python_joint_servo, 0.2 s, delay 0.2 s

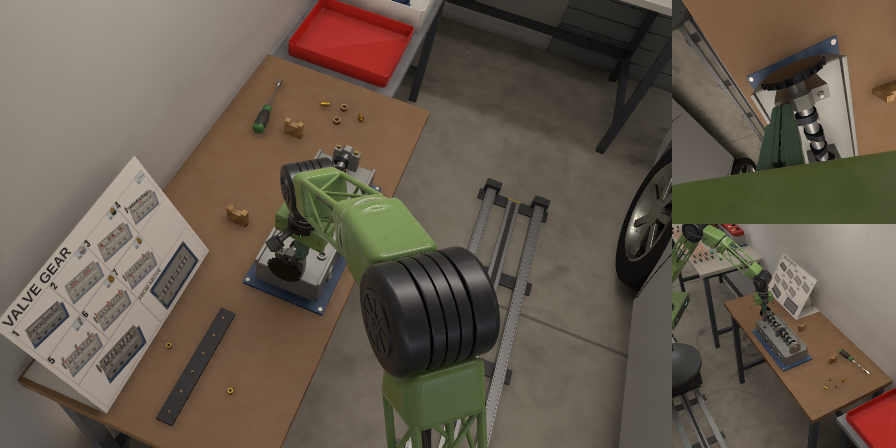R joints 14 32 96 0 52 -132, 834 -193 148, 0 0 -100, 89 46 0, 0. Torso joints 548. Base. Camera 287 197 1205, 45 -38 -81, -53 -84 11
arm.servo_j([0.244, 0.564, 1.672, 0.001, 0.908, -2.299])
arm.gripper.move(0.000)
torso.move(0.548)
base.move(0.000, 0.000, 0.000)

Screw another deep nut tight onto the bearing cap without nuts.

arm.servo_j([0.244, 0.571, 1.679, 0.001, 0.894, -1.997])
